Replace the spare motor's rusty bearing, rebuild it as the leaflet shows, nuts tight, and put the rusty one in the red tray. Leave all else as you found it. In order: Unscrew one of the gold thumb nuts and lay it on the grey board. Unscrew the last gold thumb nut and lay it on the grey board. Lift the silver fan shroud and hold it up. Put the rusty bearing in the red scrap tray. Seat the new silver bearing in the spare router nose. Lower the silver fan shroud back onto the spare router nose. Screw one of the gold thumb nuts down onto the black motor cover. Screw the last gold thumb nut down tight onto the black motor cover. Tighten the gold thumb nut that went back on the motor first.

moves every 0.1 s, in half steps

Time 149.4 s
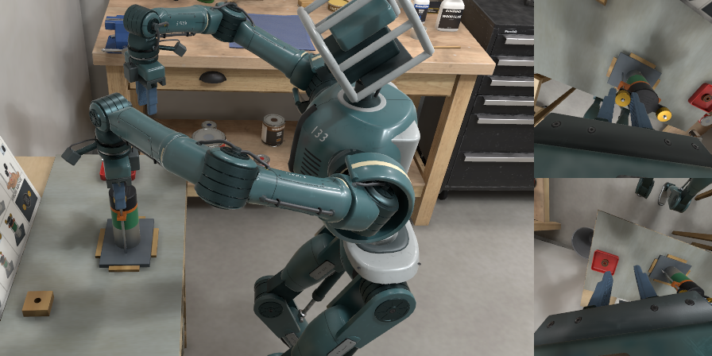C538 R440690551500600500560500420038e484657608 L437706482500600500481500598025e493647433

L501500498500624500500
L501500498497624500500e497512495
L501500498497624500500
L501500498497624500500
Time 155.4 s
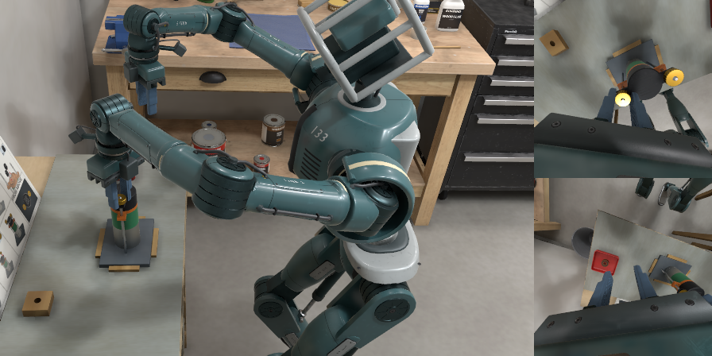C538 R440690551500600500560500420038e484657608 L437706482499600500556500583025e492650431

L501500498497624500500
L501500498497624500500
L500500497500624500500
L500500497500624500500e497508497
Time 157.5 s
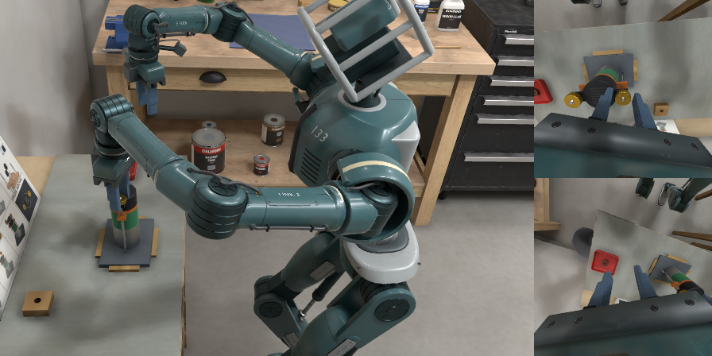C538 R440690551500600500560500420038e484657608 L437707482500600500478500402035e490659430

L500500500502376501500
L500498500502376501500e506484500
L500500500503376500500
L502500501503376500500
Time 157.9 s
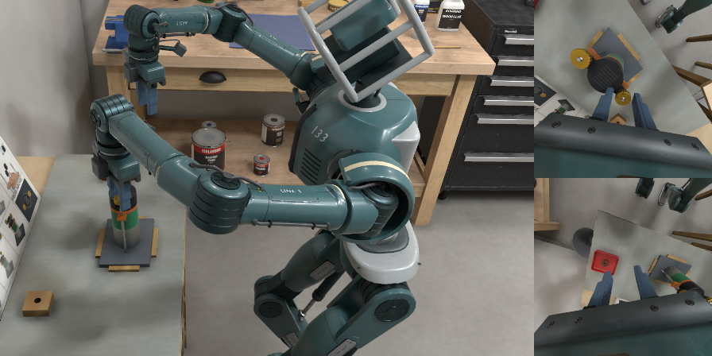C538 R441690551500600500560500420038e484657608 L437707482499600500571500429034e490656430

L500500500500378500500
L500500500500378500500
L500500500500376500500e505482504
L500500500502376501500
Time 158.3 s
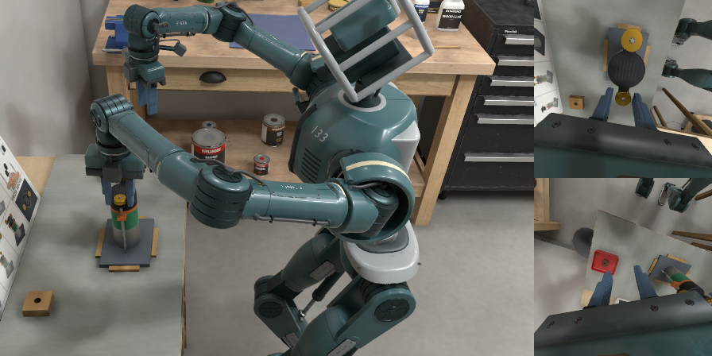C538 R440690551500600500560500420038e484657608 L437706482500600499600500509034e491654430

L500498500502376501500
L500500500503376500500
L500500500503376500500
L500500500500376500500e508478507
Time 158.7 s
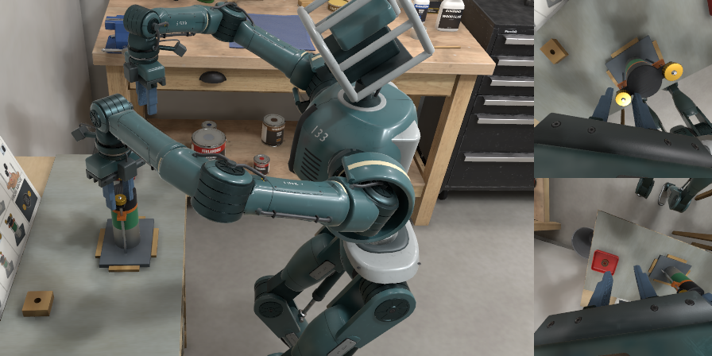C538 R440690551500600500560500420038e484657608 L437707482499600500556500583034e492651431

L500500500500376500500
L500498500500376500500
L500500500502376501500
L500500500502376501500
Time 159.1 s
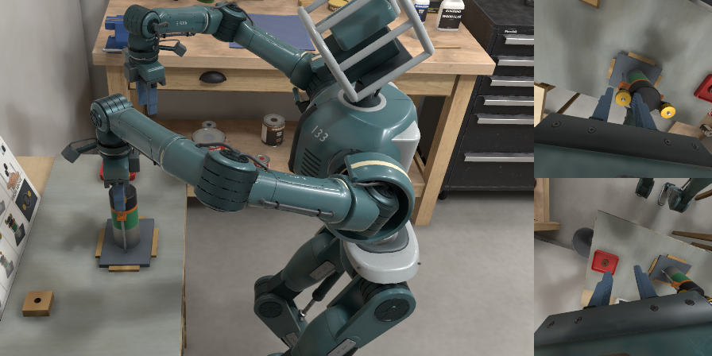C538 R440690551500600500560500420038e484657608 L437706482499600500471500596034e493647432

L500500500503376500500
L501500498501376498500e506478511
L498500499500376500500
L500500500500376500500
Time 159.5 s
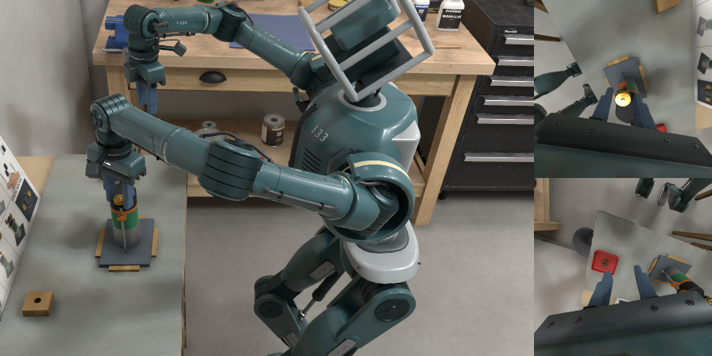C538 R440690551500600500560500420038e484657608 L437706482499600500407499538034e494643434

L500500500502376501500
L500500500503376500500
L500500500501394498487
L500500500500476500500
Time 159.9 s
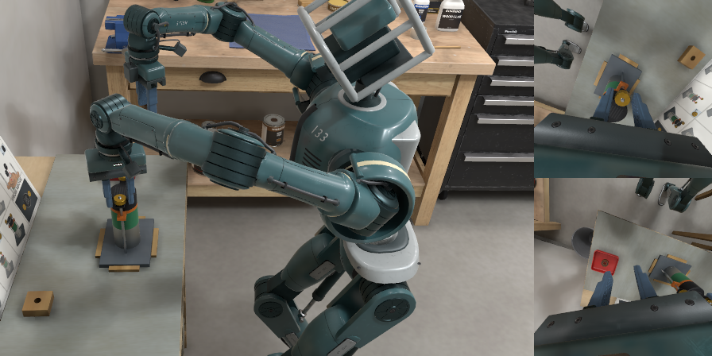C538 R441690551500600500560500420038e484657608 L437706482500600500406500466032e496639436

L500500500500564500500
L498500499500614500500e495516490
L498500499497624500500
L500500500497624500495
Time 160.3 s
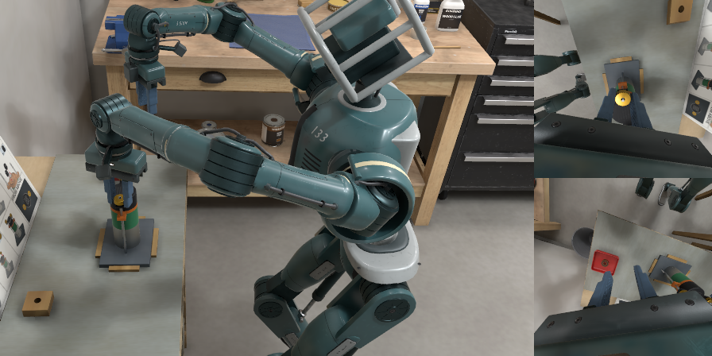C538 R441690551500600500560500420038e484657608 L437706482500600500407500538025e495642435

L500500500500624500500
L500500500500624500500
L500500500500624500500
L500500500499624502500
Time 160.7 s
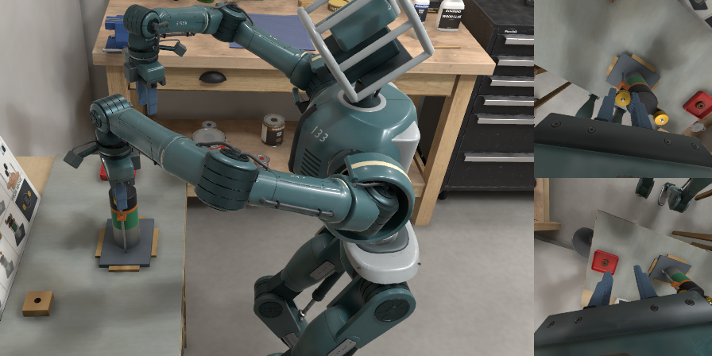C538 R440690551500600500560500420038e484657608 L437706482500600500471500596025e493647433

L500500500499624502500e495514493
L500500500498624499500
L500500500498624499500
L500500500497624500500
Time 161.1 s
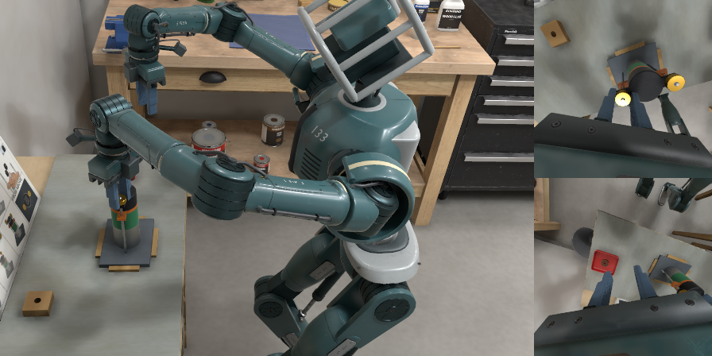C538 R440690551500600500560500420038e484657608 L437707482500600500555500583025e492650431

L500500500499624502500
L500500500500624500500e498510496
L500500500500624500500
L500500500499624502500
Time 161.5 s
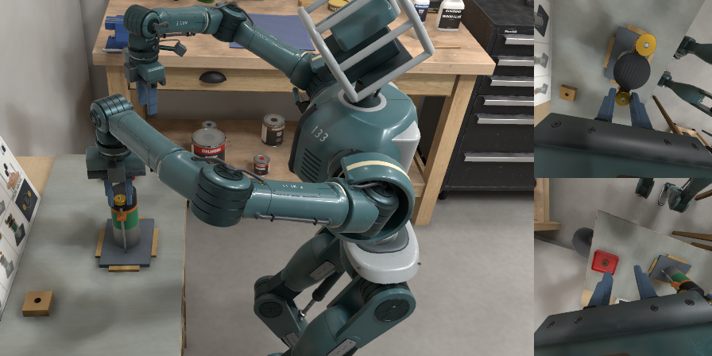C538 R441690551500600500560500420038e484657608 L437707482500600500600500510025e491653430

L500500500499624502500
L500500500497624500500
L498500499498624499500
L498500499500624500500e498506499
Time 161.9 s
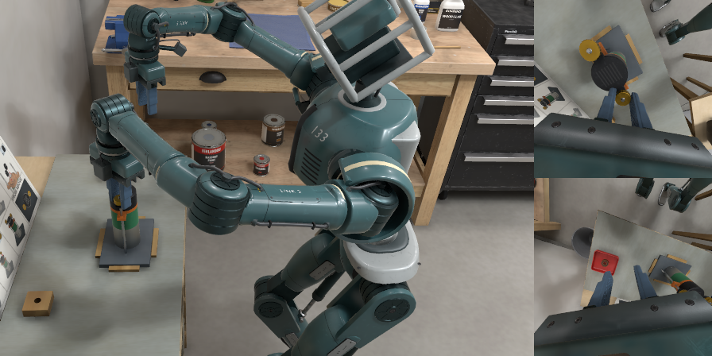C538 R441690551500600500560500420038e484657608 L437707482500600500570500429025e490657430

L500500500500624500500
L500500500499624502500
L500500500499624502500
L500500500497624500500
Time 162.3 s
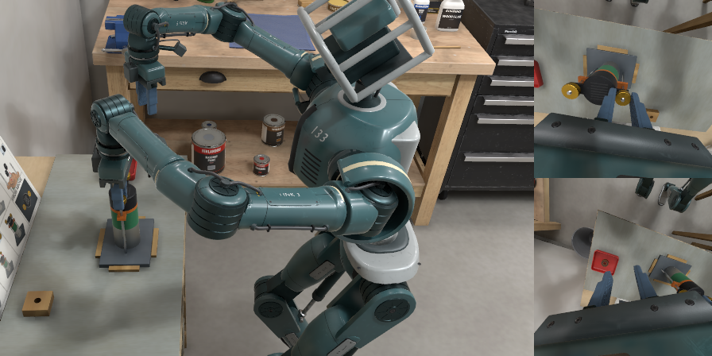C538 R440690551500600500560500420038e484657608 L437707482499600500500500400025e490659429

L500500500497616500500
L500500500498574499500
L500500500500530500500
hold
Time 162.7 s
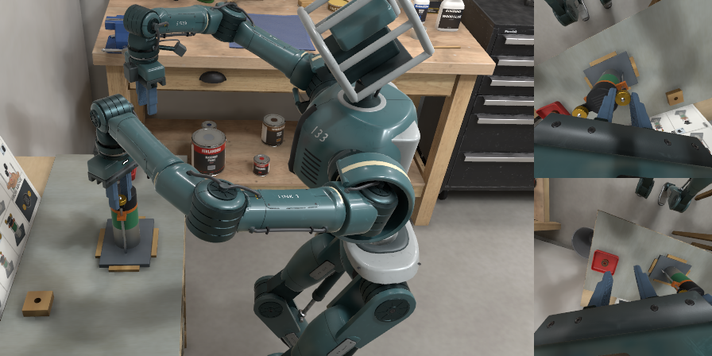C538 R440690551500600500560500420038e484657608 L437707482499600500447500415025e489660429

hold
L500500500500450500515e502490501
L500500500500400500509
L500500500500378500500
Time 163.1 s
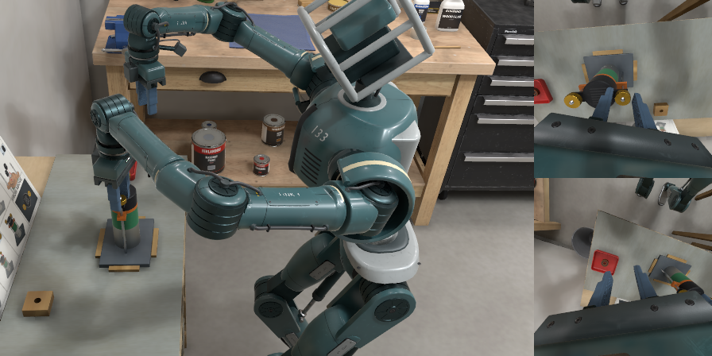C538 R441690551500600500560500420038e484657608 L437707482499600500489500401034e490659429

L500502500503376500500
L499500502503376500500
L500500500500376500500e505482504
L500500500500376500500
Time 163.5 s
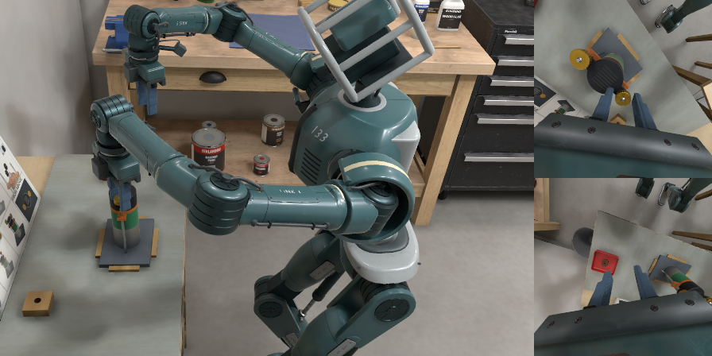C538 R440690551500600500560500420038e484657608 L437707482500600499570500429034e490657430

L500500500502376501500
L500500500503376500500
L500500497501376498500
L500498500500376500500
